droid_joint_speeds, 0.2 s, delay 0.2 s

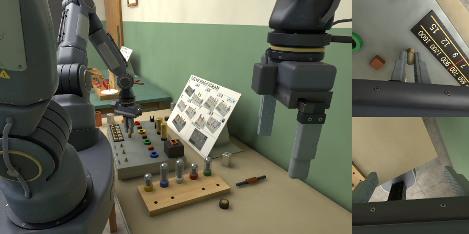R joints 7 10 0 92 -20 77 9, 420 -337 374, 0 0 -100, -21 -98 0, 110. L joints 80 29 32 126 -69 29 -123, 241 431 84, 0 0 -100, -75 67 0, 12. Torso joints 587. Base. Camera 205 -620 538, 21 91 -35, 97 -22 1

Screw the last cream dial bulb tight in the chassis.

[0.00, 0.00, 0.00, 0.00, 0.00, 0.00, 0.00, 0.00, 0.00, 0.00, 0.00, 0.00, 0.00, 0.00, 0.00, 0.78, 0.000, 0.000, 0.000, 0.00]
